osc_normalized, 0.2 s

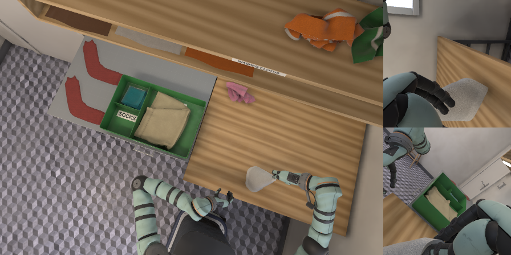R 579 -109 1112, 1 17 -98, 3 98 17, 0, tips 15 29 106, 19 43 106, 4 41 106. L 432 47 972, 64 -2 -77, 3 100 0, 30, tips 12 -18 105, 18 -61 106, 4 -60 106. Base. Camera 452 220 2073, 19 8 -98, 38 -93 0

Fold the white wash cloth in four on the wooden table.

[0.000, 0.000, 0.000, 0.000, 0.000, 0.000, 0.99, 0.000, 0.000, 0.000, 0.000, 0.000, 0.000, 0.000, 0.000, 0.000, 0.000, 0.000, 0.000, 0.000, 0.000, 0.000, 0.25, 0.000, 0.000, 0.000, 0.000, 0.000, 0.000, 0.000, 0.000, 0.000, 0.000, 0.000, 0.000]
